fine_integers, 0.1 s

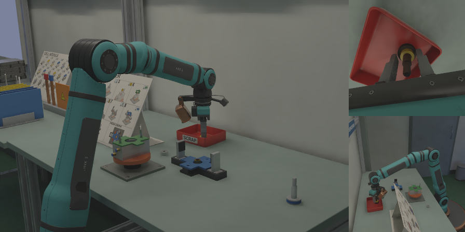R 776 146 35, 0 0 -100, -66 -75 0, 38. Camera -416 -1111 584, 62 74 -26, 76 -65 -4
77604,14590,3470,-29343,11144,-14,3791

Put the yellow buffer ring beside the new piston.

77585,14607,3251,-29340,11143,-15,3791
